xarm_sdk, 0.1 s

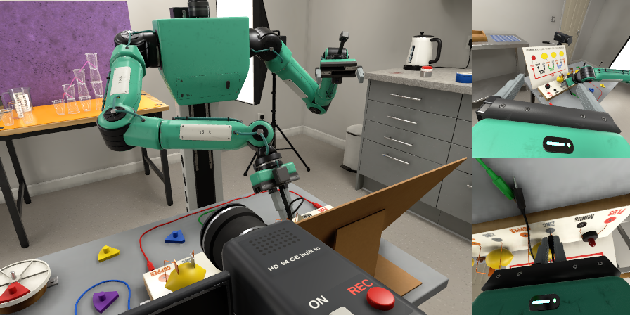R 707 40 66, 57 11 -81, -18 98 0, 11. L 475 324 339, 85 -49 -18, -50 -86 -2, 110. Camera 1319 -284 507, -88 28 -38, 32 95 -3
right.set_servo_cartesian([707.1, 40.2, 65.7, 179.7, 35.6, -169.8])
right.set_gripper_position(89)
left.set_servo_cartesian([475.2, 323.6, 338.5, -174.8, -79.3, -35.3])
left.set_gripper_position(850)

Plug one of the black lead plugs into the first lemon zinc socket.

right.set_servo_cartesian([706.6, 40.7, 60.6, 179.7, 35.6, -169.8])
right.set_gripper_position(0)
left.set_servo_cartesian([475.3, 323.4, 338.5, -174.7, -79.3, -35.5])
